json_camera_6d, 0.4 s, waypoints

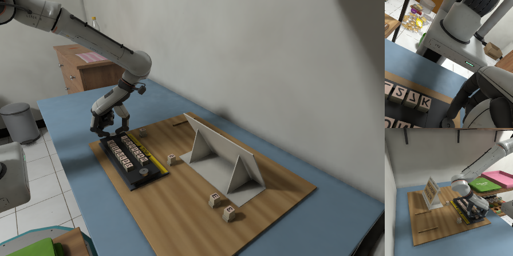R -311 30 896, -1 87 49, -93 17 -32, 9, tips 22 44 155, 25 85 158, 9 64 90, -15 61 80, -31 59 73. Base. Camera 511, 0 -87 -49
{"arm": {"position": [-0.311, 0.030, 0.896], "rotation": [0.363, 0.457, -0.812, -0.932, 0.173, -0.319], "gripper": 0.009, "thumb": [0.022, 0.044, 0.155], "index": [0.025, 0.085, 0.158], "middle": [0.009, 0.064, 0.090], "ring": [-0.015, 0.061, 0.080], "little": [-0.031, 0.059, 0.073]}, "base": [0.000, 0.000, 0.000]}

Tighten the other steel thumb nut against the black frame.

{"arm": {"position": [-0.310, 0.030, 0.897], "rotation": [0.117, 0.491, -0.863, -0.993, 0.055, -0.104], "gripper": 0.000, "thumb": [0.027, 0.062, 0.147], "index": [0.029, 0.067, 0.147], "middle": [0.009, 0.064, 0.090], "ring": [-0.015, 0.061, 0.080], "little": [-0.030, 0.060, 0.072]}, "base": [0.000, 0.000, 0.000]}
